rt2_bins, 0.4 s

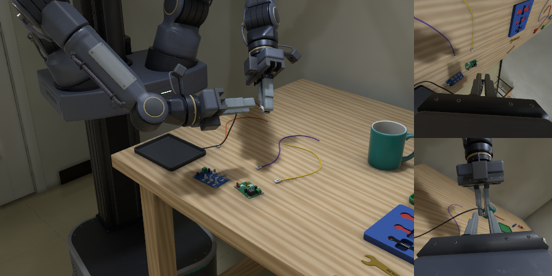R 573 64 169, 14 98 -12, 75 -3 66, 22. L 585 112 159, 60 -37 -71, 75 -3 66, 7. Camera 1406 -527 602, -77 45 -45, 52 86 -3

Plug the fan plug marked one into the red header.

0 131 144 125 128 128 128 218 128 128 128 128 128 128 255
